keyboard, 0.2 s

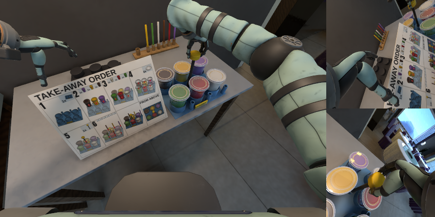R 139 348 511, 0 100 0, 94 0 35, 41, tips 14 10 105, 20 64 105, 5 64 106. L -294 258 306, 1 100 0, -24 0 -97, 81, tips 13 24 95, 18 -102 96, 3 -103 97. Base. Head 0 52. Camera 583, 0 83 55, 100 0 0

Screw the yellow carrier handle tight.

R> w1 q7 z2 thumb 0 -3 1 index 0 2 0 middle 0 2 1
